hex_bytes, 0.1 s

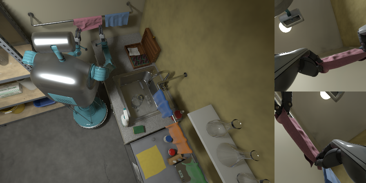R -213 981 1089, -19 -51 84, 6 -86 -51, 0, tips 15 40 125, 22 49 125, 5 47 125. L -395 993 1025, 16 -51 85, -6 85 52, 0, tips 15 -55 118, 24 -53 125, 4 -53 125. Base. Camera 1278, 14 91 40, 99 -15 0

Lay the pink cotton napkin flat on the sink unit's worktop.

7ED83D7D78347F3800FFF80080080080080080080080080081A7B97DC7D48007F3FFF800800800800800800800800800800800800
